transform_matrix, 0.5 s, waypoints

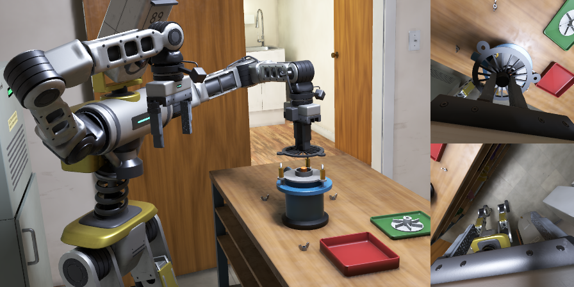R 296 -171 1224, 0 0 -100, 0 -100 0, 110. L 433 305 1084, 0 0 -100, 82 -57 1, 24. Base. Camera 894 -1154 1497, -44 86 -25, 90 44 -6
right matrix: 1.000 0.000 -0.001 0.296 0.000 -1.000 0.002 -0.171 -0.001 -0.002 -1.000 1.224; gripper: 0.110
left matrix: 0.575 0.818 0.005 0.433 0.818 -0.575 -0.003 0.305 0.000 0.006 -1.000 1.084; gripper: 0.024
base: 0.000 0.000 0.000

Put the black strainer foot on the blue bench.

right matrix: 1.000 0.000 0.000 0.295 0.000 -1.000 0.001 -0.171 0.000 -0.001 -1.000 1.224
left matrix: 0.574 0.819 0.003 0.385 0.819 -0.574 -0.004 0.427 -0.001 0.005 -1.000 1.053; gripper: 0.000
